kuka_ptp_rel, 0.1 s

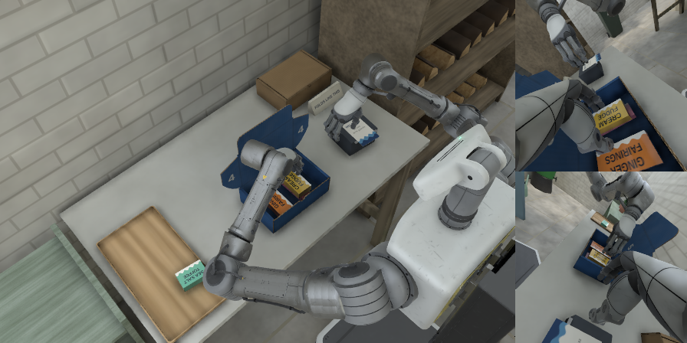R joints 30 49 -11 121 88 -93 -28, 539 -251 951, 0 0 -100, 16 99 0, 60, tips 12 13 134, 24 89 135, 6 89 135, -12 90 131. L joints 48 31 -44 113 71 -77 -14, 559 -8 904, 0 0 -100, -5 100 0, 64, tips 12 -11 134, 24 -91 136, 7 -91 135, -11 -92 131. Torso joints 707. Base. Camera -86 624 2173, 46 -37 -81, -67 -74 -4

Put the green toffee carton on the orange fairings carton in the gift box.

R: PTP_REL {A1 -0.06, A2 0.03, A3 0.06, A4 -0.06, A5 0.05, A6 0.01, A7 -0.10}
L: PTP_REL {A1 -1.77, A2 2.61, A3 1.59, A4 1.89, A5 -0.40, A6 0.16, A7 1.66}
L: GRIP(71.9)
